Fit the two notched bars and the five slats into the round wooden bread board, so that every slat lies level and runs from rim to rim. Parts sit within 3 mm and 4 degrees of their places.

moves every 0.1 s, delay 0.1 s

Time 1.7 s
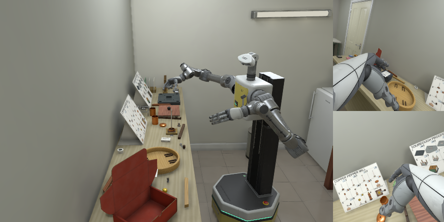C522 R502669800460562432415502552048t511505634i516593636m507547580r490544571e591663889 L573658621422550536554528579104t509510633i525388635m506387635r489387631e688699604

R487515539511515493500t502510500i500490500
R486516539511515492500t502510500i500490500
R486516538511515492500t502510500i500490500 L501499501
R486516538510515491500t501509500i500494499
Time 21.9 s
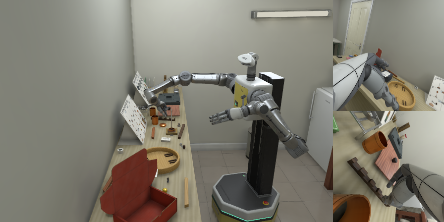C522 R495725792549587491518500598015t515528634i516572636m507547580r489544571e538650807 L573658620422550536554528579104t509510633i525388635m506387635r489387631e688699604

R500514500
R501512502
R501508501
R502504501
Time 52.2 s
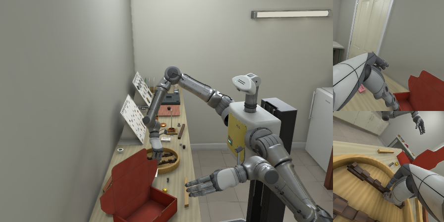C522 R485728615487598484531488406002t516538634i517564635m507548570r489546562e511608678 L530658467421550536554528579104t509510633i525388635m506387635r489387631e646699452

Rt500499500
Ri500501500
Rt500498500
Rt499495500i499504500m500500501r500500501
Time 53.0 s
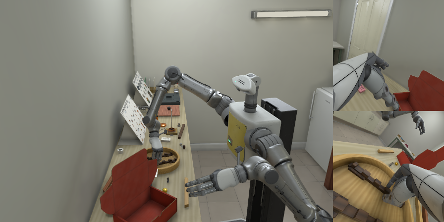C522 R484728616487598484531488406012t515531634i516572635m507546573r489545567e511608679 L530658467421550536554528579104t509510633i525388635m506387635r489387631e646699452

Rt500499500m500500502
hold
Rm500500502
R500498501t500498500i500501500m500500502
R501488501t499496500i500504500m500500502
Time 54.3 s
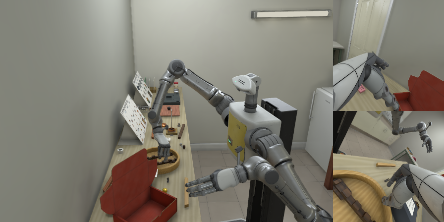C522 R495713600484596479557492418019t515526634i516576635m507547580r489544571e516596668 L530658467421550536554528579104t509510633i525388635m506387635r489387631e646699452

R525496467497482505500
R524498468497482505500
R523500468496481505500
R523501468496481504500
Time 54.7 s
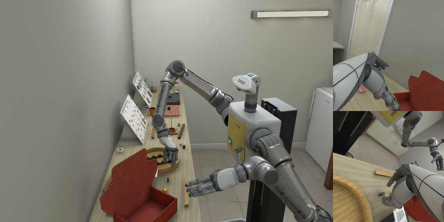C522 R504712585483594471577494437019t515526634i516576635m507547580r489544571e515594656 L530658467421550536554528579104t509510633i525388635m506387635r489387631e646699452

R523502468496482504500e497505468
R523503468495482504500e499505463
R524504468495482504500
R523507469495482503500
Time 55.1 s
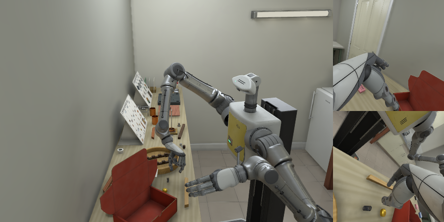C522 R515713569487591460593497463019t515526634i516576635m507547580r489544571e514597639 L530658467421550536554528579104t509510633i525388635m506387635r489387631e646699452

R522509470495483503500
R518512474495485502500
R516513478496487502500
R512515484497491501500
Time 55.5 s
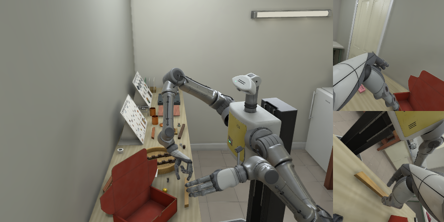C522 R523718556494588453599499487019t515526634i516576635m507547580r489544571e512604628 L530658467421550536554528579104t509510633i525388635m506387635r489387631e646698452

R508515491498494501500
R504510497
hold
hold
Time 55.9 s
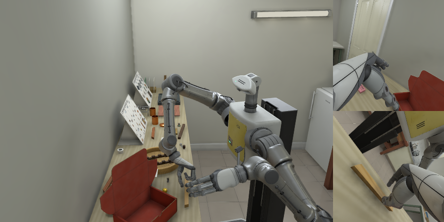C522 R526723551497587451600500495019t515526634i516576635m507547580r489544571e511608624 L530658467421550536554528579104t509510633i525388635m506387635r489387631e646698452

hold
R499505501
R498511501
R499514501
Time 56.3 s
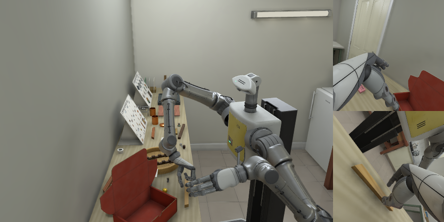C522 R526724552497587450600500494019t515526634i516576635m507547580r489544571e510610623 L530658467421550536554528579104t509510633i525388635m506387635r489387631e646699452

R500513502
R501510502
R501507501
hold
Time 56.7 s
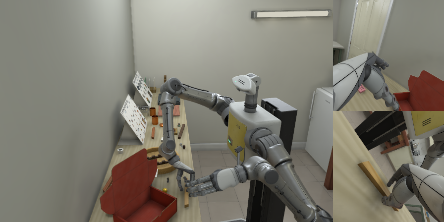C522 R526730552497587450600500494019t515526634i516576635m507547580r489544571e508613622 L530658467421550536554528579104t509510633i525388635m506387635r489387631e646699452

hold
hold
Rt501504500i500497500
Rt501507500i500493500
Rt501510500i500490500
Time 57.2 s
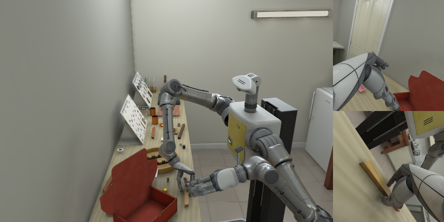C522 R526730552497587450600500494018t515527634i516576635m507547580r489544571e508613622 L530658467421550536554528579104t509510633i525388635m506387635r489387631e646699452

Rt501504500i500495500
Rt500503500i500495500
Rt500502499i500496499
Rt500507498i501491498m500500498r500500499
Rt501513496i502487496m500500496r500500497
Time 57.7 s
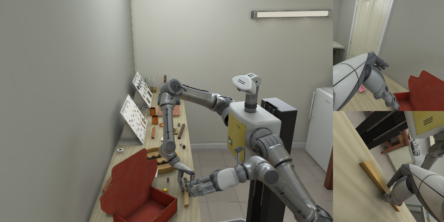C522 R526730552497587450600500494007t516534634i516567636m507547580r489544571e508613622 L530658467421550536554528579104t509510633i525388635m506387635r489387631e646699452

R501497501t501514496i502487496
R501492501t501515496i502487496m500500497r500500497
R501487501t501514496m500500497r500500497
R501484502t501514496m500500497r500500497
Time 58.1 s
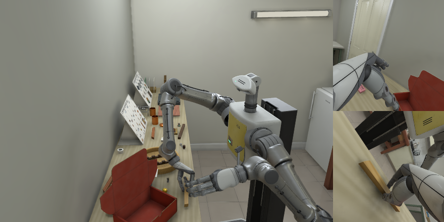C522 R526728551497587450600500494005t516535634i517566635m507547576r489544567e509611622 L530658467421550536554528579104t509510633i525388635m506387635r489387631e646699452

R500486502t501514496m500500497r500501497
R500492501t501514496m500500497r500501497
Rt501514496m500500497r500501497
Rt501514496i502486495m500500497r500501497
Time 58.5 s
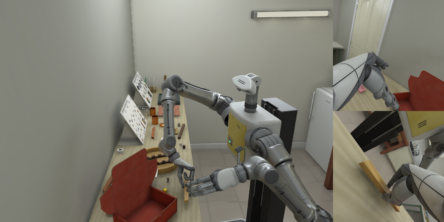C522 R525724552497587450600500494005t516535634i517566635m507547572r489545564e510608623 L530658467421550536554528579104t509510633i525388635m506387635r489387631e646699452

Rt501514496m500500497
R501493503499501500500t501514496m500501498r500501498e503495500
R500482504499503500500t501514496m500501498r500501499e506486505
R497473507500507500500t501514496
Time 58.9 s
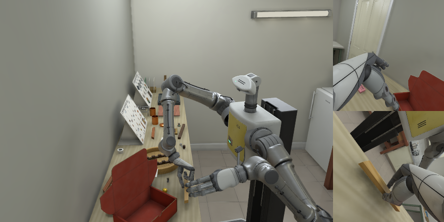C522 R525723552497587450600500494006t516535634i517566635m507548569r489546561e511608623 L530658467421550536554528579104t509510633i525388635m506387635r489387631e646699452

R495470512500512500500t501514496
R493473516500516501500t501514496
R491478518500519501500t501514496
R490482518500519501500t501514496
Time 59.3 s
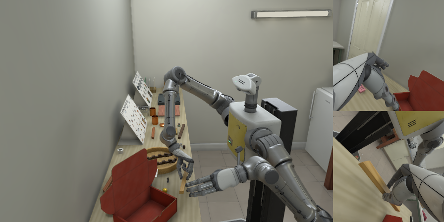C522 R522711557486586452597501474006t516535634i517566635m507548568r489546560e516595635 L530658468421550536554528579104t509510633i525388635m506387635r489387631e646699452

R490485518500519501500t501514496
R490487517500520501500t501514496
R491490517500520501500t501514496
R490491517501519501500t501514496
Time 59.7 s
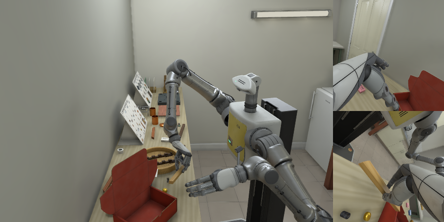C522 R518706563473586457587502451006t516535634i517566635m507548568r489546560e518590643 L530658467421550536554528579104t509510633i525388635m506387635r489387631e646699452

R490491518501519501500t501514496
R491492517500519501500t501514496
R490493517500519501500t501514496
R489494517501520500500t501514496
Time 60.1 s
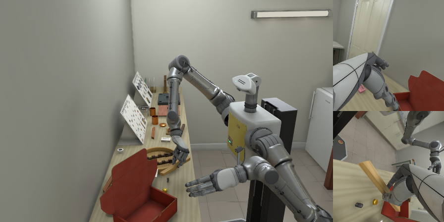C522 R512702572460586469567504426006t516535634i517566635m507548568r489546560e521586655 L530658467421550536554528579104t509510633i525388635m506387635r489387631e646699452

R490495517501520501500t501514496
R490496517501519501500t501514496
R489496517501519501500t501514496i502487496
R489496516501520501500t501514496
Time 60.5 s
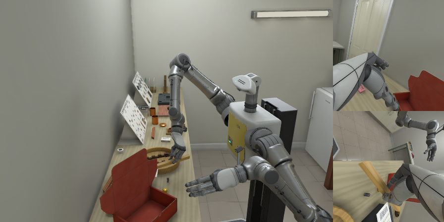C522 R507700579452586483543506410006t516535634i517566635m507548568r489546560e523586662 L530658467421550536554528579104t509510633i525388635m506387635r489387631e646699452

R489497516501520501500t501514496
R489497517500519501500t501514496
R489498517500519501500t501514496
R489498516501519500500t501514496
